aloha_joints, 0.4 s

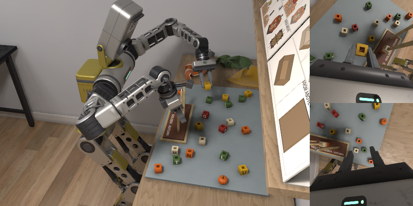R joints 141 67 -109 112 111 -88 20, 409 -276 275, 34 16 -93, 42 -91 0, 47. L joints 111 49 -102 103 117 -53 -19, 487 90 193, 24 -60 -77, -93 -37 0, 29. Torso joints 335. Base. Camera 538 -1213 1027, -19 78 -59, 98 21 -4
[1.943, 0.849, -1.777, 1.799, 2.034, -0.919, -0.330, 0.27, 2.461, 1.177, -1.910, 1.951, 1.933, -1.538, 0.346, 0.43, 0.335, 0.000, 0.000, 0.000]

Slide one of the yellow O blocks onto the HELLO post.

[1.994, 0.933, -1.681, 1.939, 2.223, -1.075, -0.527, 0.18, 2.460, 1.177, -1.911, 1.953, 1.932, -1.537, 0.347, 0.43, 0.336, 0.000, 0.000, 0.000]
